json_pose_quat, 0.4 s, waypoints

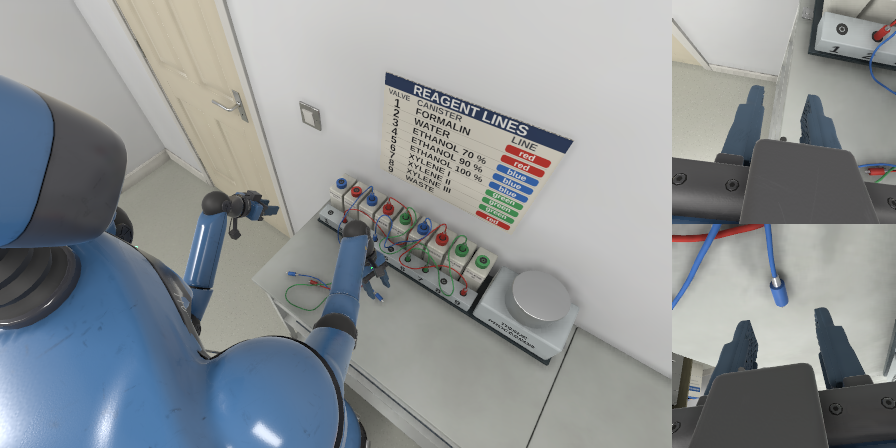R 500 -79 58, -11 -46 -88, 97 -24 0, 51. L 467 328 205, 67 0 -74, 0 -100 0, 34. Base. Camera 106 -301 1065, 41 39 -82, 62 -78 -6
{"right": {"position": [0.500, -0.079, 0.058], "rotation": [0.150, 0.765, 0.596, -0.191], "gripper": 0.051}, "left": {"position": [0.467, 0.328, 0.205], "rotation": [0.002, -0.934, -0.001, -0.358], "gripper": 0.034}, "base": [0.000, 0.000, 0.000]}

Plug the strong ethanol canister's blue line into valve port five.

{"right": {"position": [0.498, -0.080, 0.016], "rotation": [0.147, 0.763, 0.600, -0.190], "gripper": 0.034}}
